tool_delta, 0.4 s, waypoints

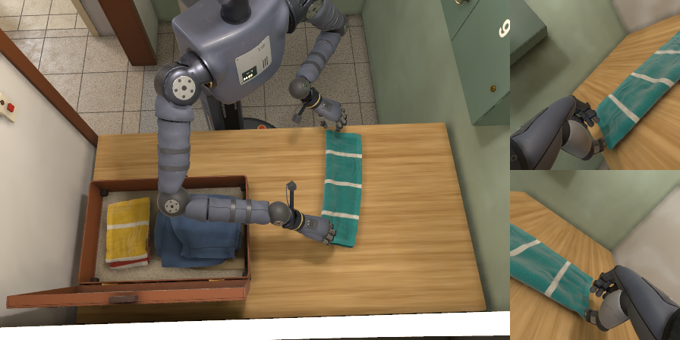R 194 1321 280, 24 97 -5, 95 -24 -20, 29, tips 15 25 124, 21 69 126, 4 69 125, -12 69 121, -27 71 109. L 256 1322 666, 20 98 -7, -92 21 32, 28, tips 15 -25 125, 21 -69 125, 4 -68 125, -12 -69 122, -28 -71 109. Base. Camera 1402, -2 94 35, 100 2 0

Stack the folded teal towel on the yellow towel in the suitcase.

R529505491503503525536t500482500i500519500m500518500r500518500l500518500 L518461498494512527536t500519500i500481500m500481500r500482500l501483501 B500500500
